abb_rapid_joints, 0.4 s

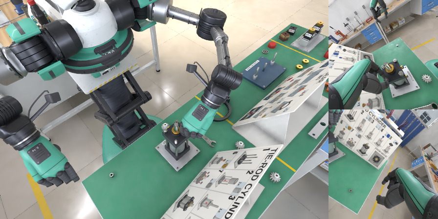R joints 123 97 -102 134 77 -71 34, 416 -320 214, -2 0 -100, 100 8 -2, 21, tips 15 21 124, 15 72 125, 6 43 74, -10 40 66, -21 39 59. L joints 85 33 -73 82 105 -73 -36, 519 27 153, -13 -2 -99, -11 99 0, 3, tips 16 -33 125, 16 -59 126, 7 -45 63, -10 -43 56, -22 -42 51. Torso joints 234. Base. Camera 756 -223 733, -50 34 -80, 65 76 -8
T_ROB_R: MoveAbsJ [122.8,97.4,-101.8,133.8,77.3,-71.1,34.1], vmax, fine, tool0;
T_ROB_R: g_MoveTo 21.4;
T_ROB_R: Set_thumb [14.6,21.3,124.2];
T_ROB_R: Set_index [15.2,72.2,125.2];
T_ROB_R: Set_middle [6.3,43.2,74.4];
T_ROB_R: Set_ring [-9.6,40.1,65.8];
T_ROB_R: Set_little [-21.3,39.1,59.4];
T_ROB_L: MoveAbsJ [84.9,32.7,-72.7,82.5,105.5,-72.5,-36.1], vmax, fine, tool0;
T_ROB_L: g_MoveTo 3.5;
T_ROB_L: Set_thumb [16.1,-33.4,125.0];
T_ROB_L: Set_index [16.0,-59.1,125.8];
T_ROB_L: Set_middle [6.8,-44.6,62.7];
T_ROB_L: Set_ring [-10.0,-43.4,55.7];
T_ROB_L: Set_little [-21.9,-41.9,50.8];
Set_torso [234.1];
Set_base [0.0,0.0,0.0];

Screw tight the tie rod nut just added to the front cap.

T_ROB_R: MoveAbsJ [122.7,97.4,-101.8,133.7,77.2,-71.1,34.0], vmax, fine, tool0;
T_ROB_R: Set_thumb [14.8,21.5,124.2];
T_ROB_R: Set_index [15.1,72.2,125.1];
T_ROB_R: Set_middle [6.0,43.3,74.0];
T_ROB_R: Set_ring [-9.6,40.1,65.6];
T_ROB_R: Set_little [-21.2,39.2,59.4];
T_ROB_L: MoveAbsJ [85.6,42.8,-77.2,106.3,72.4,-59.9,29.3], vmax, fine, tool0;
T_ROB_L: g_MoveTo 9.1;
T_ROB_L: Set_thumb [17.0,-30.3,124.9];
T_ROB_L: Set_index [15.0,-63.4,125.2];
T_ROB_L: Set_middle [6.7,-44.6,63.0];
T_ROB_L: Set_ring [-10.3,-42.8,56.0];
T_ROB_L: Set_little [-21.5,-41.8,51.1];
Set_base [0.0,0.1,0.0];
